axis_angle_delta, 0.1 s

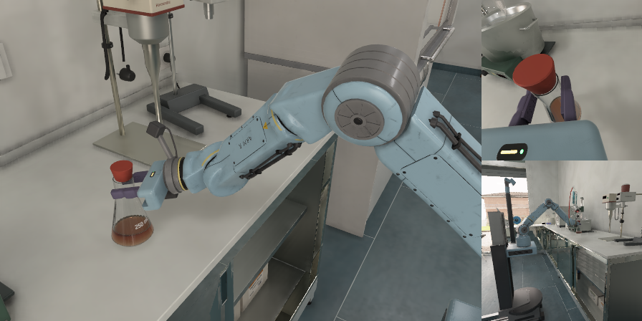R 775 115 1060, 89 41 -21, 42 -91 0, 36. Camera 253 561 1510, 44 -73 -53, -86 -51 0

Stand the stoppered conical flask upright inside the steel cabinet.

position: 0.6 -4.8 0.0; rotation: 0.02 0.00 -1.00 3.5; gripper: 2.6
